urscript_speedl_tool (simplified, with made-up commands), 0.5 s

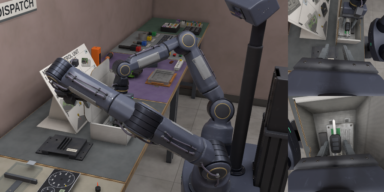R -87 740 1335, -5 98 -20, -96 0 28, 50. L -214 587 1175, 17 79 59, 96 0 -28, 45. Base. Camera 788, 1 42 91, 100 -3 0

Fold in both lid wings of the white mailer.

right: speedl(in_tool([0.002, 0.000, -0.037, 0.00, 0.00, 0.00]), a=5)
right: rq_move(140)
left: speedl(in_tool([0.000, 0.000, 0.000, 0.00, 0.01, 0.00]), a=5)
left: rq_move(153)
set_base([0.000, 0.000, 0.000])
